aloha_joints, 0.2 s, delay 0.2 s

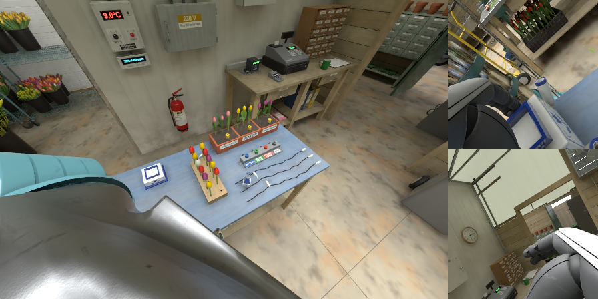R joints 95 50 -38 126 -127 79 -61, 435 -153 854, 57 79 -22, 81 -51 27, 96, tips 15 -12 123, 21 106 124, 4 106 125. L joints -50 27 18 99 72 -77 -137, 11 356 67, 7 -2 -100, 31 95 0, 76, tips 16 -2 126, 21 -94 127, 4 -91 125. Torso joints 522. Base. Head 34 49. Camera 83 44 777, 55 37 -75, 56 -83 0
[-0.879, 0.474, 0.311, 1.735, 1.251, -1.348, -2.392, 0.79, 0.016, -0.002, 0.126, 0.021, -0.094, 0.127, 0.004, -0.091, 0.125, 1.667, 0.876, -0.658, 2.199, -2.209, 1.371, -1.071, 1.00, 0.015, -0.012, 0.123, 0.021, 0.106, 0.124, 0.004, 0.106, 0.125, 0.522, 0.000, 0.000, 0.000, 0.599, 0.849]

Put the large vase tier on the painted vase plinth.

[-0.972, 0.479, 0.395, 1.893, 1.280, -1.404, -2.323, 0.63, 0.016, -0.028, 0.125, 0.020, -0.082, 0.129, 0.004, -0.077, 0.124, 1.664, 0.878, -0.657, 2.201, -2.210, 1.369, -1.071, 1.00, 0.015, -0.012, 0.123, 0.021, 0.106, 0.124, 0.004, 0.106, 0.125, 0.523, 0.000, 0.000, 0.000, 0.599, 0.849]
